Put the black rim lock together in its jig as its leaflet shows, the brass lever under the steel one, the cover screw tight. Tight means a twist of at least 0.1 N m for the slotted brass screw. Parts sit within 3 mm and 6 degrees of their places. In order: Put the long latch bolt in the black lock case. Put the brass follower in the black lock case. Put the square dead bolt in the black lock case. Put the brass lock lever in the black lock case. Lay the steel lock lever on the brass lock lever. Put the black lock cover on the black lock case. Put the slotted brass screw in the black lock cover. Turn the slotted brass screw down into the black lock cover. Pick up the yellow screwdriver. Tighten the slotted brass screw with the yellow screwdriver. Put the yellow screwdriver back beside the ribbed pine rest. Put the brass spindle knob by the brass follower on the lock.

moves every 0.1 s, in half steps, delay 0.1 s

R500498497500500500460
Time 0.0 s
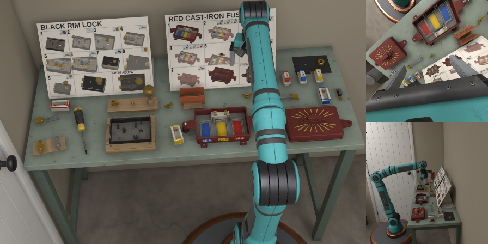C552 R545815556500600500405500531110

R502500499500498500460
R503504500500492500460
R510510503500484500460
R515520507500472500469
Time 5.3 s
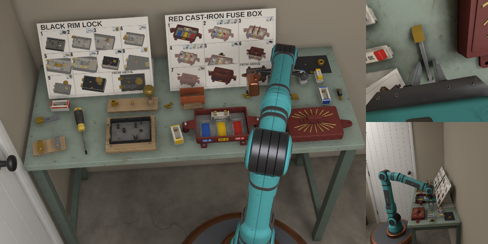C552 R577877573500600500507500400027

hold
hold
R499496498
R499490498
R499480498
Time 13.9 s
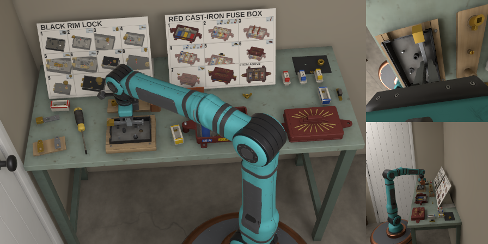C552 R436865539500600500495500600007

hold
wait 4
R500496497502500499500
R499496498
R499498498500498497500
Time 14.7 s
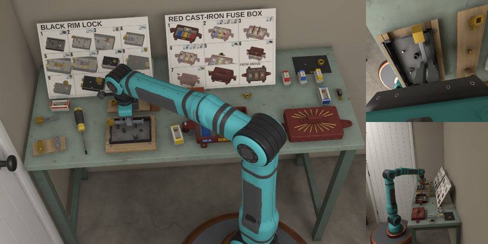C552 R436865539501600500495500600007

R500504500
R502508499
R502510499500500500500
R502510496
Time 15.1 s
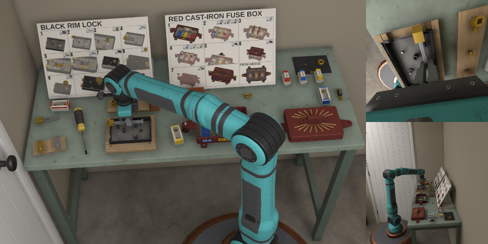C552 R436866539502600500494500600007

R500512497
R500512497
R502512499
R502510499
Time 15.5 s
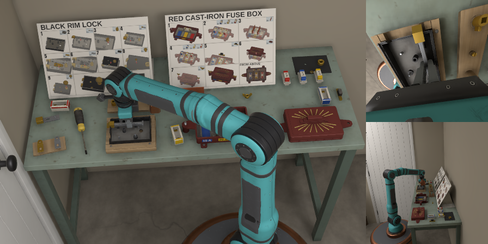C552 R436869539502600500494500600007

R502510499
R500508497
hold
R500496497
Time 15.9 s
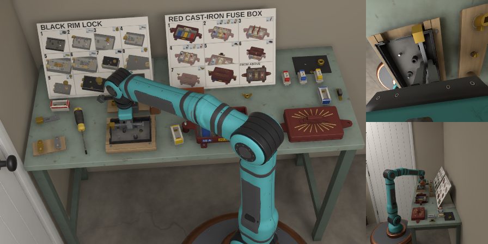C552 R436870539502600500495500600007

hold
hold
hold
hold
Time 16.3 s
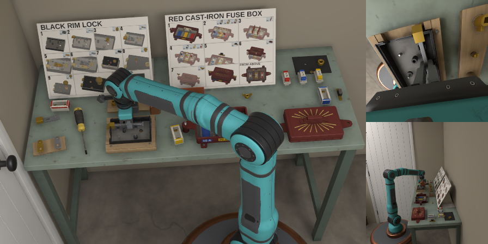C552 R436870539501600500494500600007

hold
R500498497500500500510
R500498497500500500506
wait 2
R503492498
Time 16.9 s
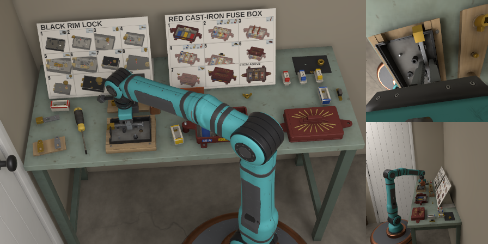C552 R436870539502600500494500600013

R503482498
R502466499
R500444497
R491432512
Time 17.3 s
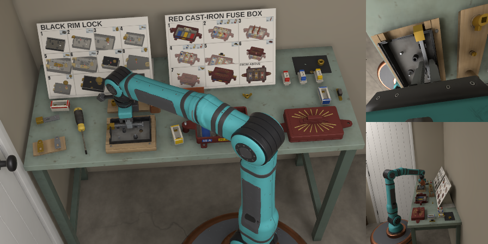C552 R436866539502600500494500600013

R474432536502502496500
R453444567501502492500
R436458592501504487500
R425468607502504486521
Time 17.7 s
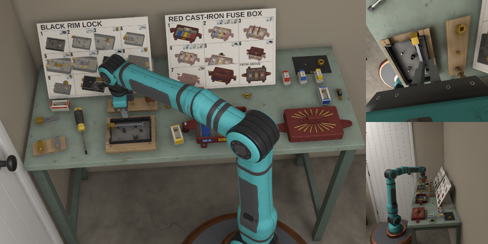C552 R430856547505600500495500600013

R422472614502504486500
R428484608502504486500
R441506588502504489500
R459526560
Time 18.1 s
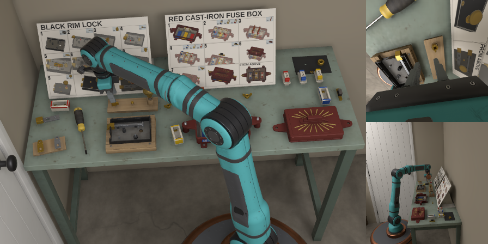C552 R420853563512599500497500600034

R478534534
R492528513
R498518504
hold
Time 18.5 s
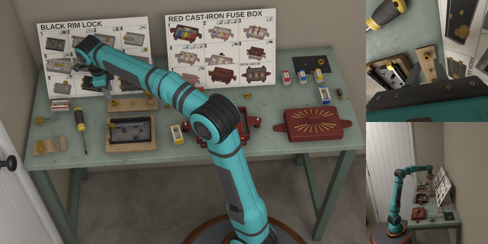C552 R416859569514599501498500600034

R500502497
hold
hold
hold
R502504496
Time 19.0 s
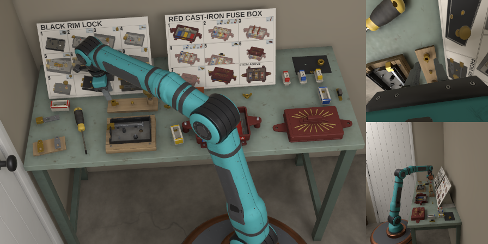C552 R416859569514599501498500600034

R505514496500498500500
R506528495500494500500
R508540494
R508546494500494500500
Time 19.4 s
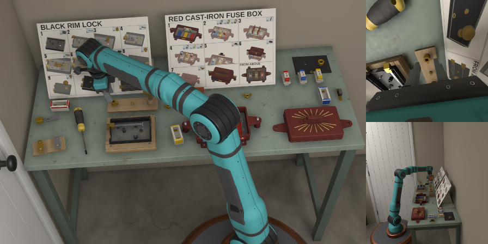C552 R417863569514599501496500600034

R508544494
R508534497
R506522498
hold
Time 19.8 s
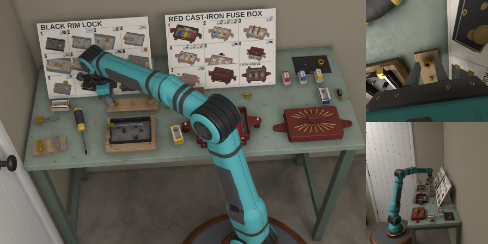C552 R418869568514599501495500600034

hold
hold
hold
R500498497500500500466
hold
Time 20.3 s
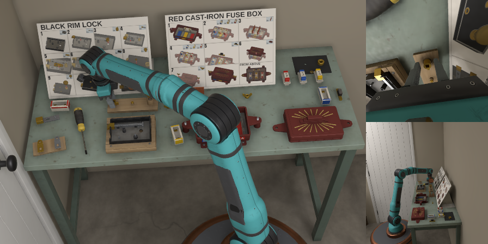C552 R418870568514599501495500600034

hold
hold
R502492499
R502486499
R503472498
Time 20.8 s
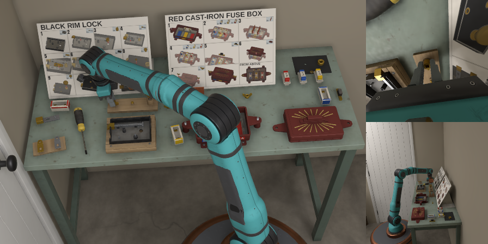C552 R418870568514599501495500600017

R502458496
R500452497
R500456497
R500468497
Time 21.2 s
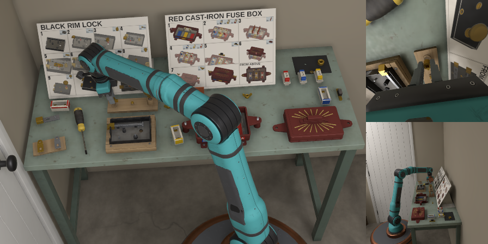C552 R418866568514599501495500600017

R500480497
hold
hold
hold
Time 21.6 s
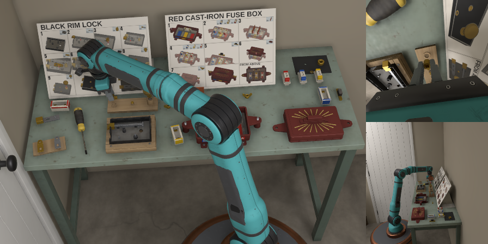C552 R418862568514599501495500600017

R502484499
R503472498500498500500
R508460491500490500500
R516456481500478500500
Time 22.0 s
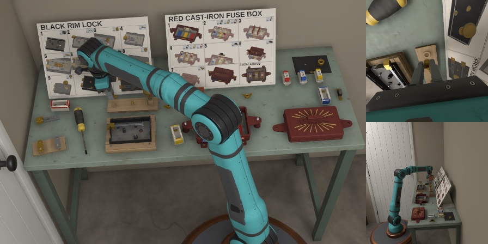C552 R418859568514599501493500600017

R528464467500460500500
R538476454500446500500
R547488446500434500500
R551494440500426500500
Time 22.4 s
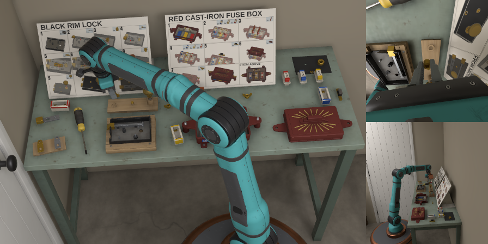C552 R423855562514599504468500595017

R551496440500426500500
R547496443500430500500
R547496443502430499500
R549496442502428499500
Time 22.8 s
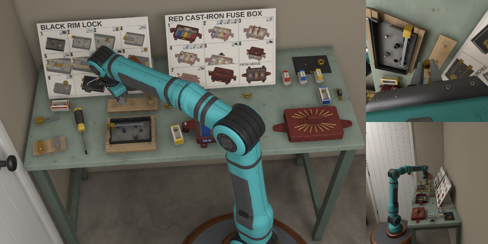C552 R430855553511599509434500575017

R549496442500430500500
R547496443500432500500
R546498441500430500500
R549498439500424500500
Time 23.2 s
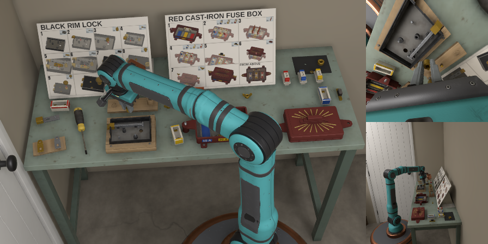C552 R438855544507599513410501544017

R551496438500424500500
R548498440500428500500
R539512452500442500500
R529530461500456500500
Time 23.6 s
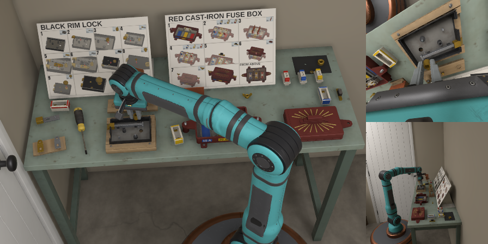C552 R444855536502599515401501510017

R518540477500474500500
R509538486
R504526495
R502514496
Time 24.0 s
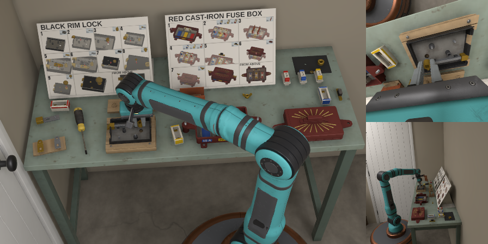C552 R447861533500599515400501495017

hold
hold
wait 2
R500502497
R500506497
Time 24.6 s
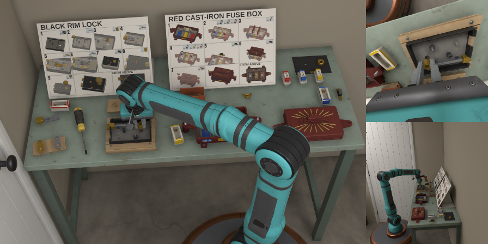C552 R447862533500599515400501495017

R500510497
R500512497
R500514497
R502514499
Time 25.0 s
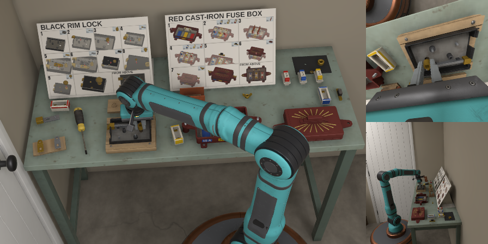C552 R447864533500599515400501495017

R502514499
R502514499
R500514497
R500512497
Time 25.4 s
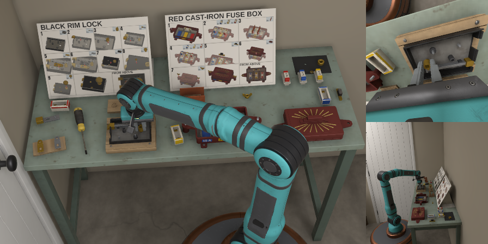C552 R447867533500599515400501495017

R500510497
R502496496
hold
hold
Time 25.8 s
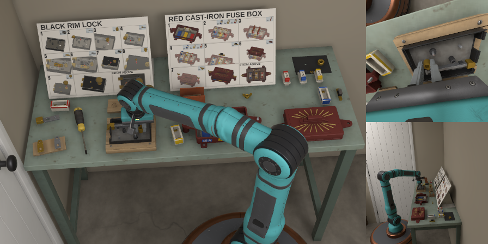C552 R447868533500599515400501495017

hold
hold
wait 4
R502496499498500501500
hold
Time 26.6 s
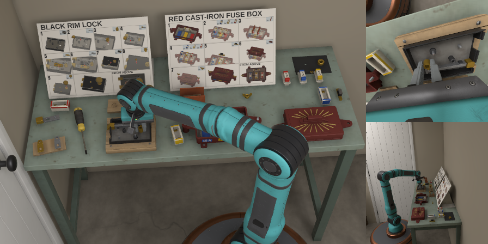C552 R447867532500599515400501495017

hold
R500500497
R500504497
R500506497
